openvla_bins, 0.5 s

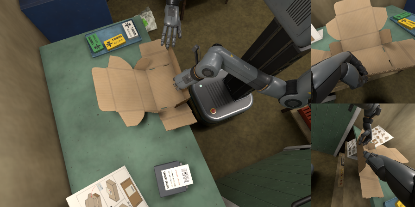R 86 -363 931, -1 42 91, -17 89 -42, 28, tips 58 103 74, 33 143 96, 6 153 101, -22 144 97. L 124 -123 865, 9 -13 99, 83 -53 -15, 1, tips 16 -37 122, 24 -49 123, 6 -58 124, -14 -65 120. Base. Camera 1657, -1 -29 -96

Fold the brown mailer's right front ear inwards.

163 128 181 128 129 132 75 128 128 128 128 128 128 128 128 128 128 129 127 128 128 128 128 128 128 0 128 127 127 128 129 128 128 128 128 128 130 127 128 128 128
